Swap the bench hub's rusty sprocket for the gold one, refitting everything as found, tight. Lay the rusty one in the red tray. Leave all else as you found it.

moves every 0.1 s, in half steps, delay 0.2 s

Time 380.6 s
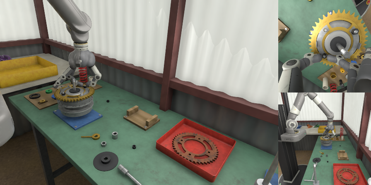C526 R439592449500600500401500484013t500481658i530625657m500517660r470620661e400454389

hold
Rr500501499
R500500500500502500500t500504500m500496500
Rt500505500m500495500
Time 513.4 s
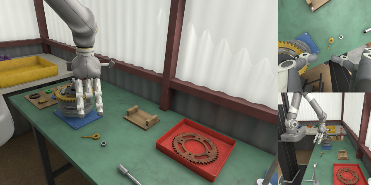C526 R456590405499600500528500404036t500469658i530622659m500529660r470624658e388450381

R521590474501522498500e563546567
R512584486501520498500
R505566493501514498500
R501538498501508498500
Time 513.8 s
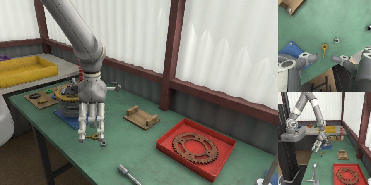C526 R461609398499600500512500401036t500469658i530622659m500529660r470624658e401459397

R498514499
hold
hold
hold
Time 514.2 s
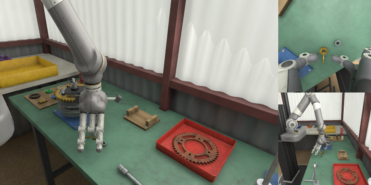C526 R461616398500600500507500400036t500469658i530622659m500529660r470624658e408465403

hold
R499514502500496500500
R498530504500494500500
R501534503
R502528501500498500500
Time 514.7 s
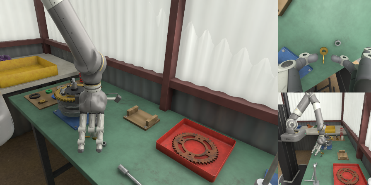C526 R461617398500600500507500400036t500469658i530622659m500529660r470624658e408465403

R500522500
R500516500
R500508500
hold
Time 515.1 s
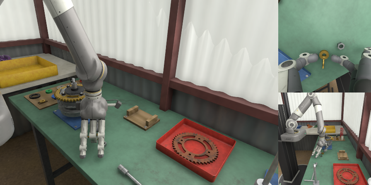C526 R461624398500600500510500401036t500469658i530622659m500529660r470624658e414469406

hold
Rt500504500i500503497m500496500
Rt500505500m500495500
Rt500505500
Rt500504500i500503497m500495500
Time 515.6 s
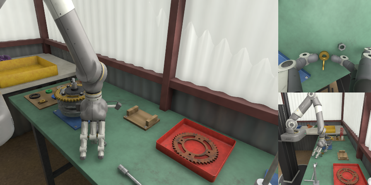C526 R461625398500600500510500401036t500469658i530622659m500529660r470624658e414470407

Rm500495500
Rt500503499m500495500
Rt500499499m500499500
Rt500501498i500503497m500495498r500499500
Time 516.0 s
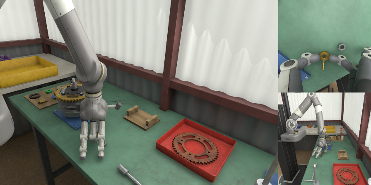C526 R461625398500600500510500401024t500474658i530621660m500522660r470624658e414470407

Rt500504497i500499501m500491495r500496503
Rt500507497i500495504m500488494r500493506
Ri500493505r500493505
Rt500509496i500492506m500487494r500494504
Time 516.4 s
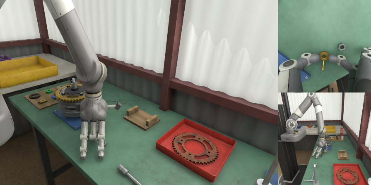C526 R461625398500600500510500401024t500474658i530620662m500521660r470619662e414470407

Ri500492505r500495504
Ri500492505r500492505
Ri500493504
Ri500492505r500495503
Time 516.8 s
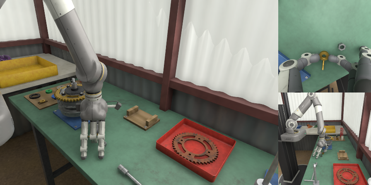C526 R461625398500600500510500401024t500474658i530611668m500521660r470611668e414469407

R499490502i500492505r500494503
R499474502502498501500
R500452500502482501500r500494503
R500432500502460501500r500494503
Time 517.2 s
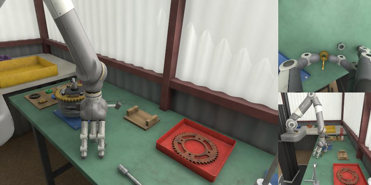C526 R461624398500600499510499401024t500474658i530605672m500521660r470606671e413469407

R499416502500432500500
R497408503500410500500r500495502
R491410511500402500500
R483418521499400502500
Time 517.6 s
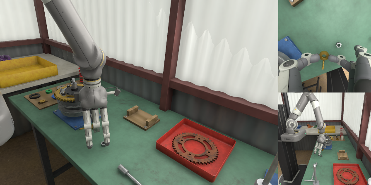C526 R461610398500600500540500408024t500474658i530601674m500521660r470598675e406459396

R472430536497400501500
R464440550498400499500
R455448562498400499500
R449454568499400502500
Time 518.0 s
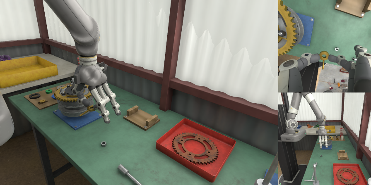C526 R458593402500600501588500452024t500474658i530601674m500521660r470595676e398448375

R444458572499400502500
R444458572499402502500
R444458572499402502500
R447460571499402502500
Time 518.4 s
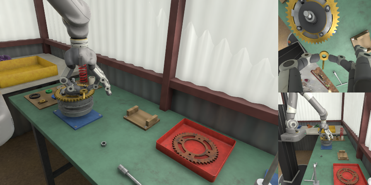C526 R447581418501600500593499537024t500474658i530601674m500521660r470595676e395445365

R449468566499404502500
R455480557499408502500
R469506539501416503500
R485528522502432501500e494508530
